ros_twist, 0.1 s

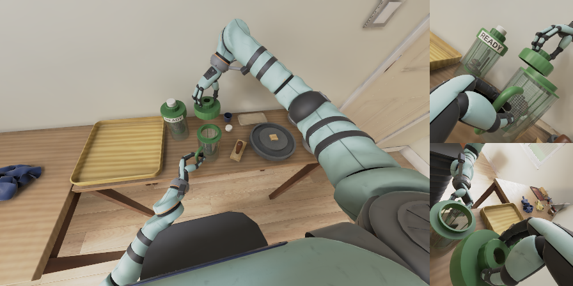R 537 -84 218, 1 0 -100, -31 95 0, 44, tips 13 12 105, 18 68 105, 3 68 106. L 385 -32 88, 38 -92 -9, -92 -38 0, 4, tips 12 -31 104, 17 -47 105, 3 -48 105. Base. Camera 119 -16 564, 55 -13 -82, -21 -98 2

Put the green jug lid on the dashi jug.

right_twist: {linear: {x: -0.116, y: 0.015, z: 0.073}, angular: {x: 0.03, y: -0.01, z: 0.69}}
right_gripper: {position: 0.029}
right_thumb: {thumb_x: 0.000, thumb_y: 0.000, thumb_z: 0.000}
right_index: {index_x: -0.001, index_y: 0.014, index_z: 0.006}
right_middle: {middle_x: 0.000, middle_y: 0.000, middle_z: 0.000}
left_twist: {linear: {x: 0.000, y: 0.000, z: 0.000}, angular: {x: 0.00, y: 0.00, z: 0.00}}
left_gripper: {position: 0.004}
left_thumb: {thumb_x: 0.000, thumb_y: 0.000, thumb_z: 0.000}
left_index: {index_x: 0.000, index_y: 0.000, index_z: 0.000}
left_middle: {middle_x: 0.000, middle_y: 0.000, middle_z: 0.000}
cmd_vel: {linear: {x: 0.000, y: 0.000}, angular: {z: 0.00}}
